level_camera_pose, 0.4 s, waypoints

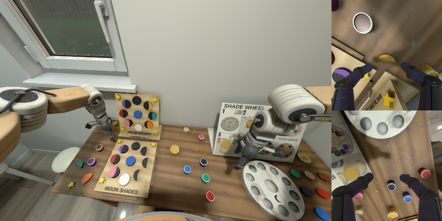R 302 477 203, 0 100 0, -50 0 -87, 52, tips 0 -35 146, 0 34 147. L -334 576 392, 0 100 0, -50 0 86, 56, tips 0 37 146, 0 -36 146. Base. Camera 623, 0 69 72, 100 0 0
R576619301500600500450500413052t500500500i500500500 L417644348500600500450500586056t500500500i500500500 B500500500

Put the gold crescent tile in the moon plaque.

R576619301500600500450500413053 L417644348500600500450500586057i500500501
